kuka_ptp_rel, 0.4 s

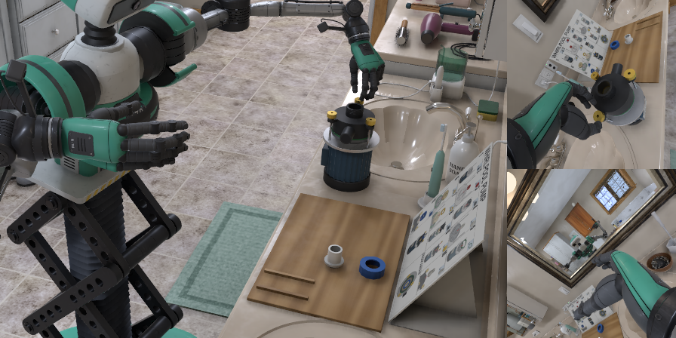R joints 21 52 40 117 -80 67 -111, 426 -333 585, 31 95 -4, 95 -31 6, 96, tips 15 -12 123, 21 106 124, 4 106 125, -13 107 122, -28 104 102. L joints 97 93 -92 63 125 -76 -72, 389 636 245, 0 1 -100, -81 59 0, 34, tips 15 -22 124, 23 -72 125, 6 -72 125, -10 -40 66, -21 -39 60. Torso joints 282. Base. Camera 1015 -1106 1077, -41 75 -51, 87 50 4

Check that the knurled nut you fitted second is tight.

R: PTP_REL {A1 0.03, A2 0.05, A3 -0.08, A4 0.05, A5 -0.04, A6 -0.06, A7 0.07}
L: PTP_REL {A1 -0.39, A2 -0.39, A3 3.19, A4 12.99, A5 -6.64, A6 7.28, A7 18.17}
L: GRIP(34.4)
